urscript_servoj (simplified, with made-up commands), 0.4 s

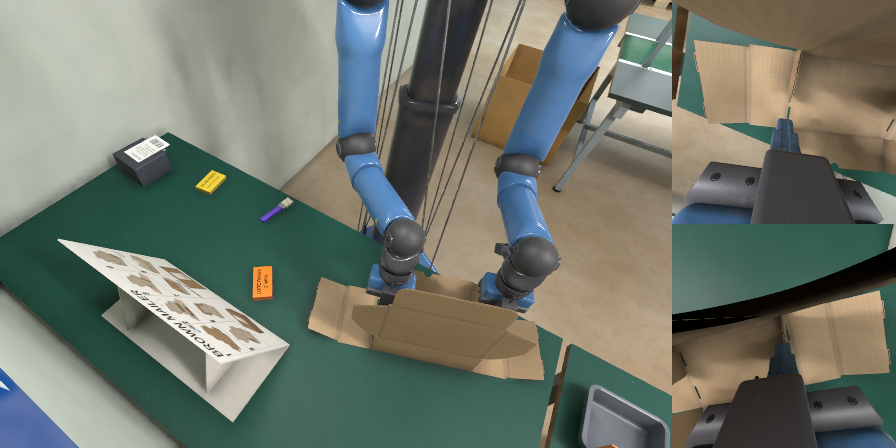R joints -21 3 99 -8 -89 30, 488 -89 80, 26 -4 -96, -17 -99 -1, 0. L joints -10 5 102 0 -105 2, 463 147 97, 3 -1 -100, -15 -99 0, 0. Torso joints 759. Base. Camera 859 -193 841, -63 -3 -78, -11 99 5
right: servoj([-0.3695, 0.0565, 1.7308, -0.1325, -1.5539, 0.5298])
right: rq_move(255)
left: servoj([-0.1759, 0.0890, 1.7723, 0.0008, -1.8361, 0.0275])
left: rq_move(255)
set_torso([0.759])
set_base([0.000, 0.000, 0.0000])

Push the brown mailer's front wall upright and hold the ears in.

right: servoj([-0.3643, 0.0606, 1.7015, -0.1295, -1.5350, 0.5273])
right: rq_move(254)
left: servoj([-0.2123, -0.0786, 2.0534, -0.0121, -1.9212, 0.1160])
left: rq_move(254)
set_base([0.000, 0.000, 0.0001])
